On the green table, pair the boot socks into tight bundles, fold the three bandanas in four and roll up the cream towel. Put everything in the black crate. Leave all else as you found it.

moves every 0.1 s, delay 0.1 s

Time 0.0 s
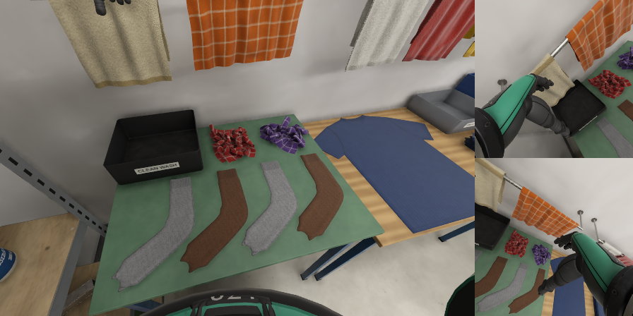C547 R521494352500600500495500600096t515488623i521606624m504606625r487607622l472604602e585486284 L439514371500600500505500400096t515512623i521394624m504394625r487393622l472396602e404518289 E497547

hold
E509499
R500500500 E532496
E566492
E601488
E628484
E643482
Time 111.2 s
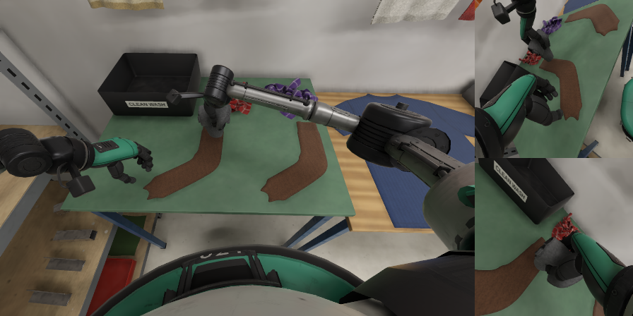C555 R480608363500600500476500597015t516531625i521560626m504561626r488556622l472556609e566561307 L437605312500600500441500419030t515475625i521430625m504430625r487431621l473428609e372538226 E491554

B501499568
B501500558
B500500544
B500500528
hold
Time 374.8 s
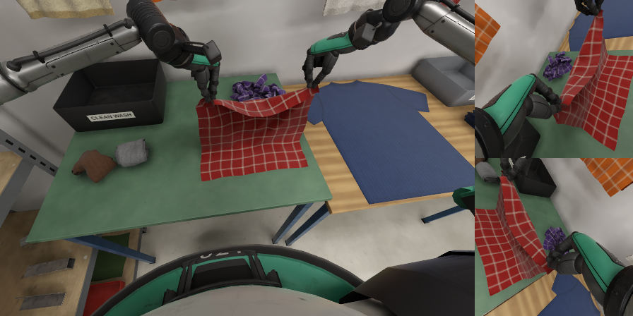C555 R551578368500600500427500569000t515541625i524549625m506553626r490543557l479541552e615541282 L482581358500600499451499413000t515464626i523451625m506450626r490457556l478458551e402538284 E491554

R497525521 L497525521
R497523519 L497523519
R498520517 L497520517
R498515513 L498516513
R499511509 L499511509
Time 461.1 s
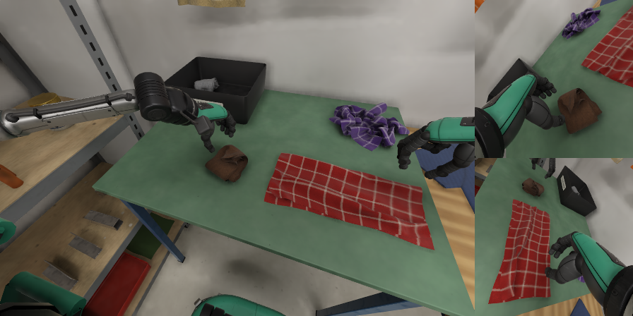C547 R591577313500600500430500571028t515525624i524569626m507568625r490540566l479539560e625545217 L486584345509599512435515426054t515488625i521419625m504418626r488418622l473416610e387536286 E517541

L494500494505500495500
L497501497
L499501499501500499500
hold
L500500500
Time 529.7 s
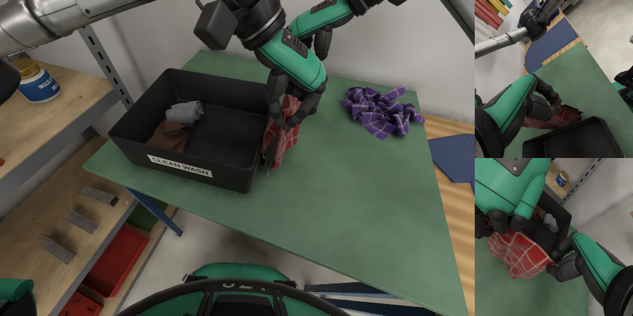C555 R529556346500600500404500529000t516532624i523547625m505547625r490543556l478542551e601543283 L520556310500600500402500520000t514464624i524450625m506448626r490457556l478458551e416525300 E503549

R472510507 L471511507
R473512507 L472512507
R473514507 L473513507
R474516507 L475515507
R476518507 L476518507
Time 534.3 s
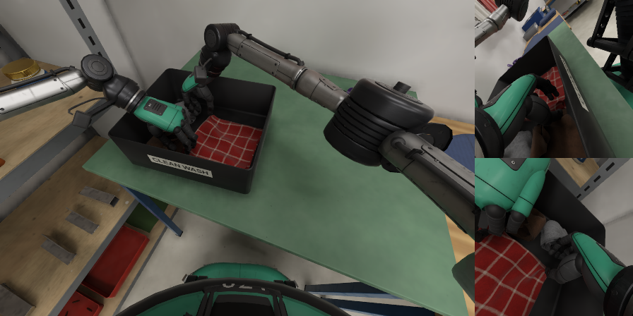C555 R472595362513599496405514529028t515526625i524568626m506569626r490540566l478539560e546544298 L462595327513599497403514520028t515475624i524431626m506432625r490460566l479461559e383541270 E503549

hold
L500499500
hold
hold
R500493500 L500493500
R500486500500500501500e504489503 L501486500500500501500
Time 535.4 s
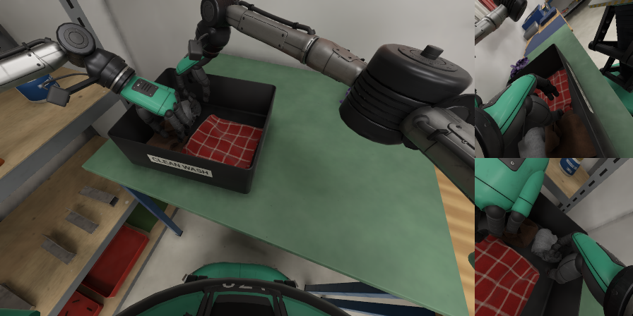C555 R471582362509600497405510529028t515526625i524568626m506569626r490540566l478539560e550534300 L461582327510600498403510520028t515475624i524431626m506432625r490460566l479461559e383537270 E503549

R510473497501500505500 L510473497501500506500
R509480497501500504500 L509480497501500505500
R506486498501500503500 L507486498500500504500
R503493499 L504492499
R501497500500500501500
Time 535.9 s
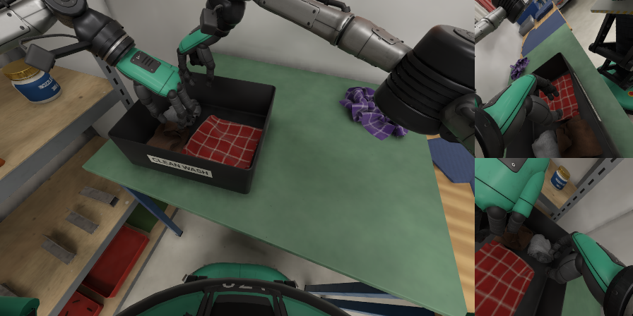C555 R475570361501600500404501529028t515526625i524568626m506569626r490540566l478539560e559531300 L465570326501600500402501520028t515475624i524431626m506432625r490460566l479461559e385533274 E503549

hold
hold
hold
E492497
E468491
E435481
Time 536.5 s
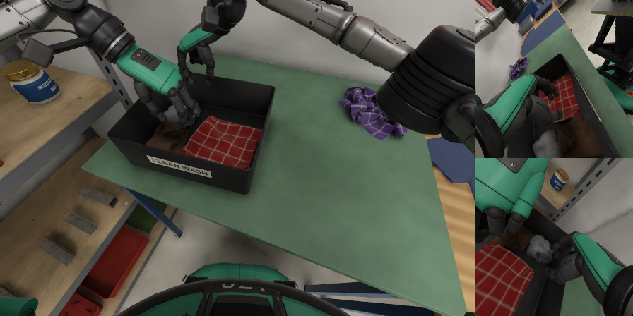C555 R473569361500600500404500528028t515526625i524568626m506569626r490540566l478539560e559531301 L464569325500600500402500519028t515475624i524431626m506432625r490460566l479461559e385533273 E502548

E404473
E388468
E393470
E420477
hold
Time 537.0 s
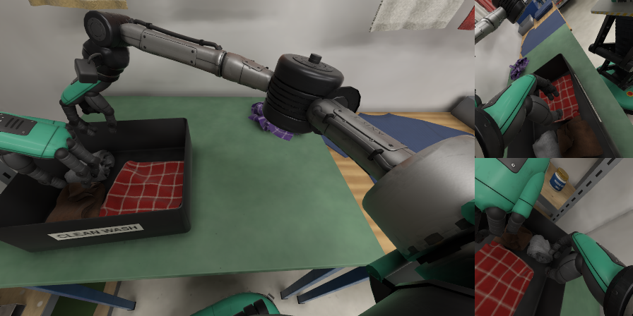C546 R417572332500600500402500482028t515526625i524568626m506569626r490540566l478539560e521534318 L425572296500600500404500472028t515475624i524431626m506432625r490460566l479461559e378536214 E475541

hold
hold
hold
hold
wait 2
R508498503500501500500t500496500i500504500m500504500 L504499501t500504500i500497500m500496500
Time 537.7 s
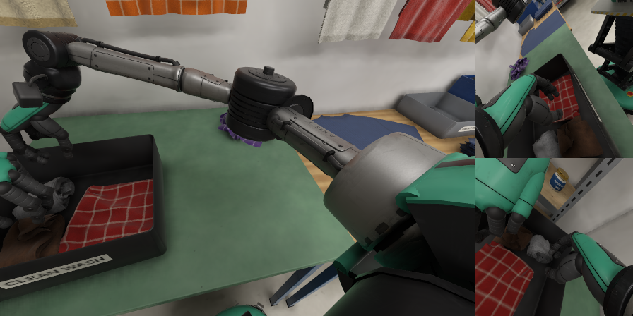C544 R406573322500600500404500471028t515526625i524568626m506569626r490540566l478539560e511535319 L418573287500600500408500462028t515475624i524431626m506432625r490460566l479461559e380537200 E469539

R517496506500503500500 L509498503501499500500
R528494511500505500500 L514496505501497500500i500497500
R535493514500507500500e537497517 L518495507500496500500e501495507
R540493517500509500500e543496516 L521494508500496500500
R543493517499510500500e546496514 L522495509500495500500
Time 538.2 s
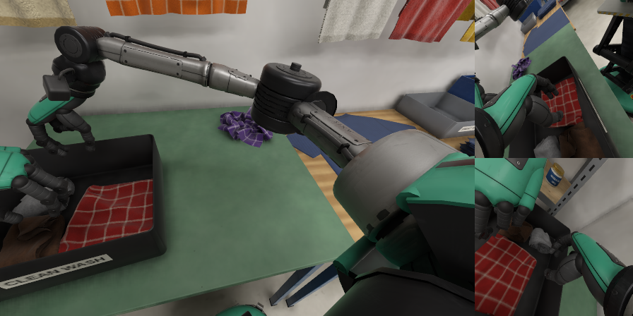C544 R418570327500600500402500479036t515522625i524572626m507572626r490540566l478539560e521534324 L424571290500600500409500458035t515478624i524428626m506428625r490460566l479461559e380536202 E469539

R544494518499510500500e547498510 L522495509500495500500
R544495518499511500500e546498507 L522496510500494500500
R544495518500511500500 L522496510501494500500
R545498518500512499500 L522499510500494500500
R545498519499513499500 L522498510500494500500
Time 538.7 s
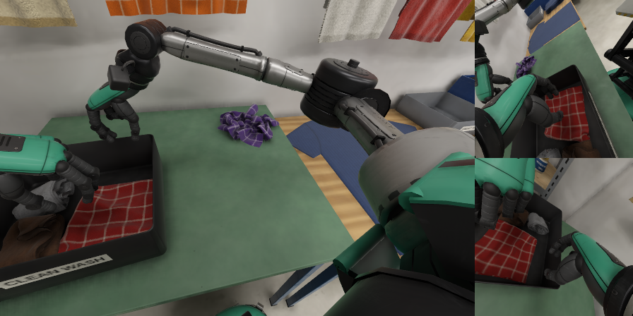C544 R440568336499600500400499498036t515522625i524572626m507572626r490540566l478539560e545533329 L435569295500600500414500449036t515478624i524428626m506428625r490460566l479461559e381535208 E469539

R544499520499513500500 L523499511500493500500
R544500520500514500500 L522499511501493500500
R544501519500515499500e541497491 L522500512501493500500
R544502519500516499500e540496489 L522500512501492500500
R544503520500516500500e538497487 L522500512500491500500
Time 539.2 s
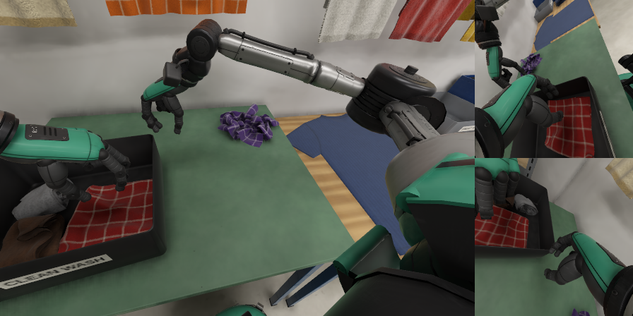C544 R462568346499600500403499523036t515522625i524572626m507572626r490540566l478539560e567533327 L446569300500600500420500439036t515478624i524428626m506428625r490460566l479461559e382534216 E469539

R543505520499517500500 L522501511500491500500
R543504519499517499500 L522500512501491500500
R542505518500518499500 L521502512501491500500
R541506518500518500500 L519501512500491500500
R541507518500518500500 L519501512500492500500e507493517
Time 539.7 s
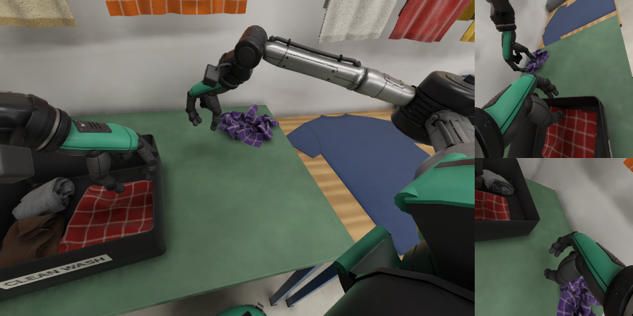C544 R484570356499600500414499551036t515522625i524572626m507572626r490540566l478539560e584533319 L457570306500600500431500428036t515478624i524428626m506428625r490460566l479461559e385532225 E469539

R541507518500518499500 L518501511500492500500
R540508517500518499500 L517502511501493500500
R539510517500518500500 L516503510501493500500
R538513516500518500500 L515504510500493500500
R537516515500518499500 L515505509500493500500
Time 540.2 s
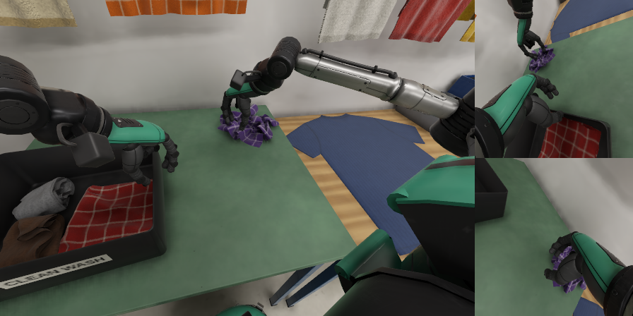C544 R504575365499600500434499575036t515522625i524572626m507572626r490540566l478539560e597533311 L466571312500600500441500419036t515478624i524428626m506428625r490460566l479461559e389530234 E469539

R535518514500518499500 L514506509500494500500
R534520513500517500500 L512507509501495500500
R530519511500516500500 L510506508501495500500
R525517509500514500500 L509505506501496500500
R518512507500511500500 L506504504500497500500
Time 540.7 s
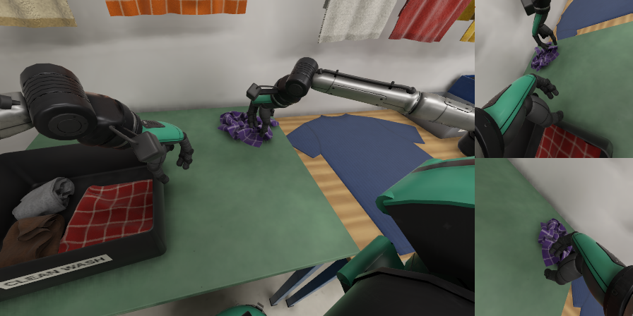C544 R521584372499600500460500591036t515522625i524572626m507572626r490540566l478539560e604533304 L472574317500600500450500414036t515478624i524428626m506428625r490460566l479461559e394530241 E469539

R513509505500508499500 L504503503500498500500
R507504503
hold
R500500500
L500500500
hold
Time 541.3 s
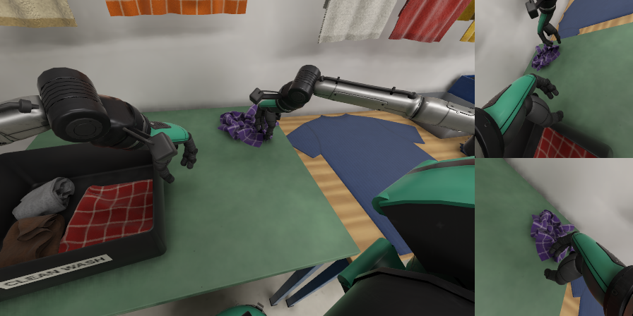C544 R526588374500600500468500595036t515522625i524572626m507572626r490540566l478539560e605533302 L473575318500600500452500413036t515478624i524428626m506428625r490460566l479461559e395531243 E469539

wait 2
R498501504501499500500
R497503509501498500500
R496507515500496500500
R495510520500495500500
R493513522501494501500
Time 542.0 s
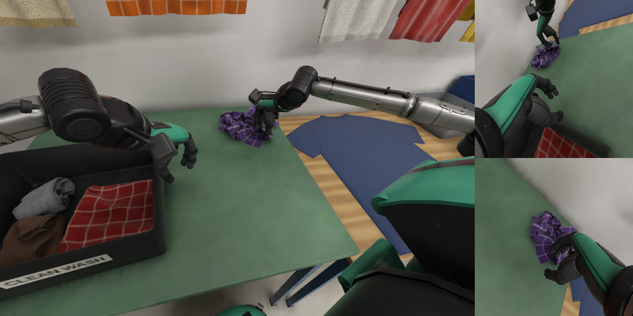C544 R525589377500600500466500594036t515522625i524572626m507572626r490540566l478539560e603534304 L473575318500600501452500413036t515478624i524428626m506428625r490460566l479461559e395531243 E469539

R494516521501495500500
R495520518501496500500
R496523514501497500500
R497523510e492503507
R499521505
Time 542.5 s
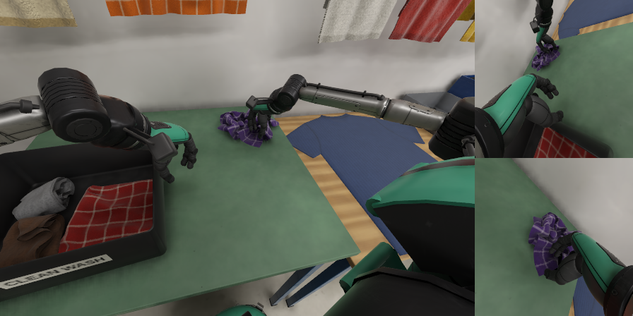C544 R522598387500600501458499591036t515522625i524572626m507572626r490540566l478539560e597537310 L473575318500600501452500413036t515478624i524428626m506428625r490460566l479461559e395531243 E469539

R500515502
R500512500500500500500 L500500499
R500506500
hold
hold
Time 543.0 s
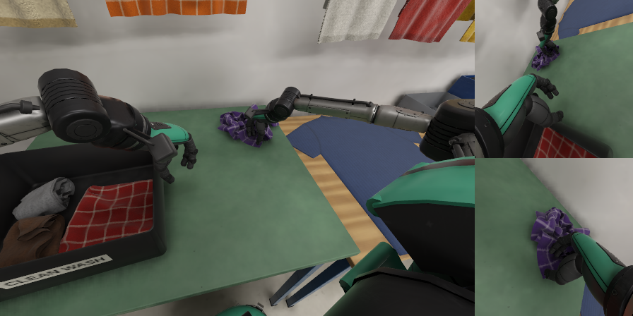C544 R521606388500600501457499590036t515522625i524572626m507573626r490540566l478539560e595538312 L473575318500600500452500413036t515478624i524428626m506428625r490460566l479461559e395531243 E469539

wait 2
R500501500
R500503500
R500504500
R500504500
R500504500
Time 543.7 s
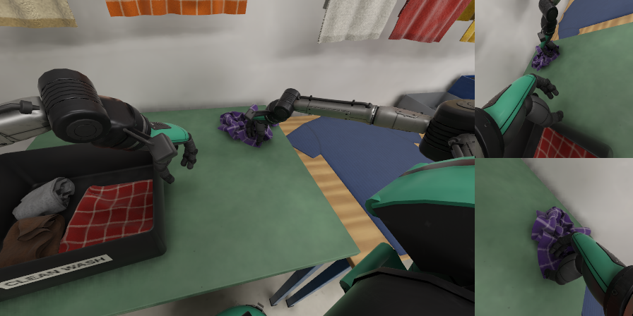C544 R521607388499600501457499590036t515522625i524572626m507573626r490540566l478539560e595539312 L473575318500600500452500413036t515478624i524428626m506428625r490460566l479461559e395531243 E469539

R500504500
R500505500
hold
hold
Rt502500500
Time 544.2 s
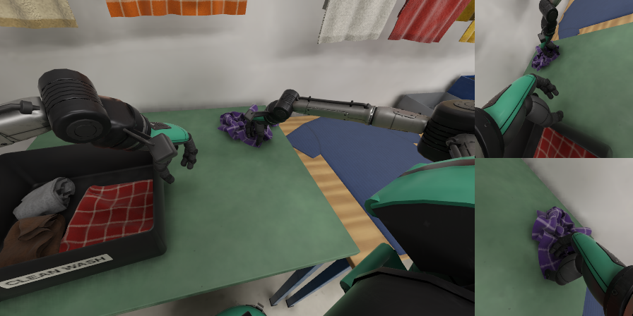C544 R521608389499600501457499590036t514521625i524572626m507572626r490540566l478539560e595539312 L473575318500600501452500413036t515478624i524428626m506428625r490460566l479461559e395531243 E469539

R501504500499500500500
R501504500498500499500
Rt502500500
Ri500500499
hold
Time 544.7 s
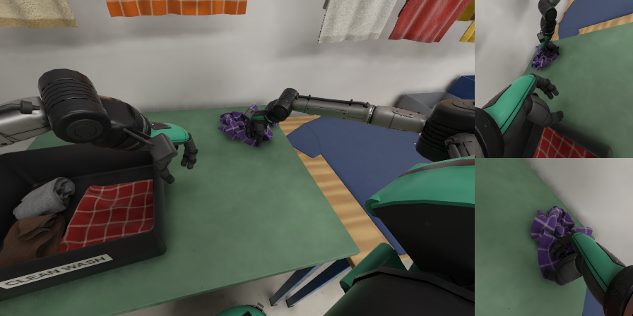C544 R521608389500600499457500590036t516521624i524572626m506572625r490540566l478539560e594539312 L473575318500600501452500413036t515478624i524428626m506428625r490460566l479461559e395531243 E469539

R501504499t499500500
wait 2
Rt500504500i500496500m500495500
R501505500
Rt499505500m500495500
Ri500496500m500495500
Rt500504500m500495500
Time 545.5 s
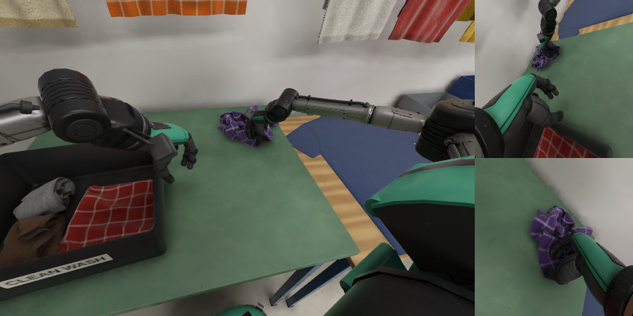C544 R521608389500600499457501590029t515524624i524569625m506568625r490540566l478539560e594539313 L473575318500600501452500413036t515478624i524428626m506428625r490460566l479461559e395531243 E469539

R501504500t500504500i500497500m500495500
Rt500505500i500496500m500495500
Rt500505500m500495500
Rt500505500i500496500m500495500
Rt500505500i500496500m500495500
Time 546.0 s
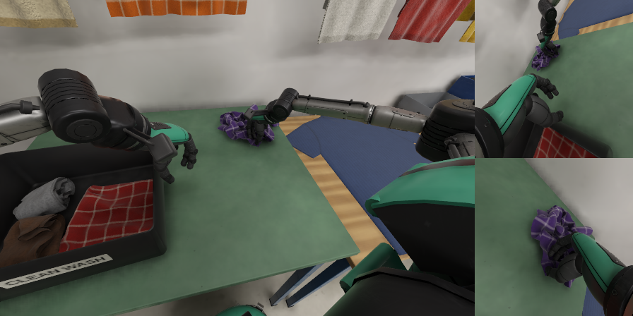C544 R521608389500600499457501590018t515528624i524563625m506560625r490540566l478539560e594539313 L473575318500600501452500413036t515478624i524428626m506428625r490460566l479461559e395531243 E469539

Rt500505500m500495500
Rt500505500i500496500m500495500
R500505500t500505500i500496500m500495500
Rt500506500i500496500m500495500
Rt500506500i500496500m500495500
